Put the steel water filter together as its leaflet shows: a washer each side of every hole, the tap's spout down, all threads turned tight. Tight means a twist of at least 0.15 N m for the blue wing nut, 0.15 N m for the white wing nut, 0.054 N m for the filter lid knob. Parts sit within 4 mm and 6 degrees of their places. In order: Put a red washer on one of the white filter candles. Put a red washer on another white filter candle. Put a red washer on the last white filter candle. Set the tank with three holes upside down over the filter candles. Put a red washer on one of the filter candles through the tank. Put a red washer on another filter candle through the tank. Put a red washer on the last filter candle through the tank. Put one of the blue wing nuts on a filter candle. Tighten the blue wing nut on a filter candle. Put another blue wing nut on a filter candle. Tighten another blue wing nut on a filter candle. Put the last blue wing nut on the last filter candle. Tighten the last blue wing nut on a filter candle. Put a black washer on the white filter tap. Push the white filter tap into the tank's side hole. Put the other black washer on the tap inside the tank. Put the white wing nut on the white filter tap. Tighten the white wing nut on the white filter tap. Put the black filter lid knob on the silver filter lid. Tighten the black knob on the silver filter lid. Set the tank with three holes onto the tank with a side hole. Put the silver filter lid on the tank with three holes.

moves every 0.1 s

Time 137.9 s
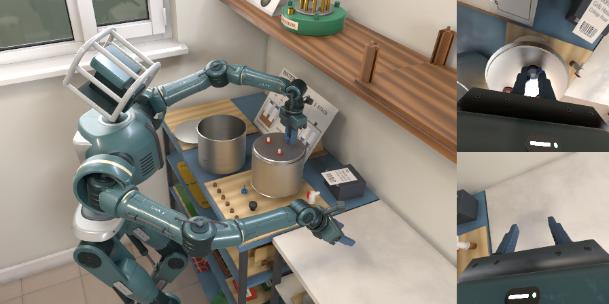C536 R594739476574564520527500404060e483701438 L560722577500600500546500411023e492668610

L500500500500561501500
L500500500500561501500
L500500500499561501500
L500500500499560501500e500501501
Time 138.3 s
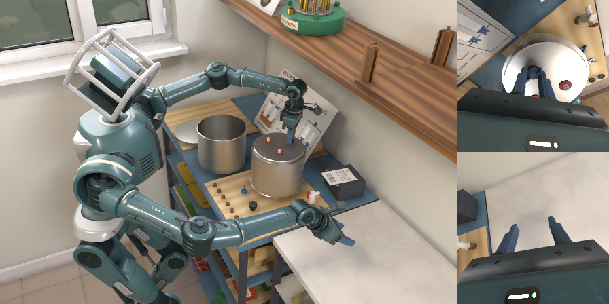C536 R594739476574564520527500404060e483701438 L560722577500600500460500408023e493671611

L500500499500560501500
L500500499500561501500
L500500499499561501500
L499500500499560501500
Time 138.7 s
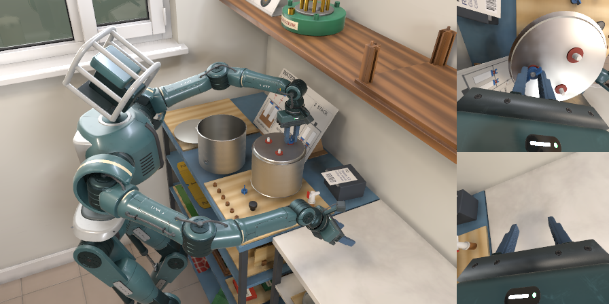C536 R594739476574564520527500404060e483701438 L560722577500600500402500482023e493672611

L499500499499560501500
L499500499500561501500
L500500500500561501500
L500500500500560501500
